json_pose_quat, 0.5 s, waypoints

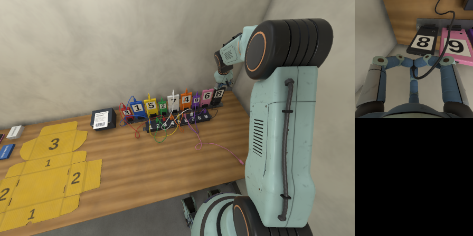R 594 -223 964, 27 -34 -90, 55 82 -14, 6, tips 0 -10 130, 9 5 130, -11 7 132. Base. Camera 43 193 1509, 56 -14 -82, -24 -97 0
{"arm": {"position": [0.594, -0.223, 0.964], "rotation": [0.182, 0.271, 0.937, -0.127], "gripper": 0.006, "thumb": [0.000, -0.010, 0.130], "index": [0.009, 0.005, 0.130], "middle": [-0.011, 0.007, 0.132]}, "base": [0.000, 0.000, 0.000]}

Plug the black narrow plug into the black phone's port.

{"arm": {"position": [0.597, -0.220, 0.971], "rotation": [-0.016, 0.263, 0.965, -0.006], "gripper": 0.000, "thumb": [0.000, 0.000, 0.124], "index": [-0.004, -0.002, 0.120], "middle": [0.004, -0.002, 0.120]}}
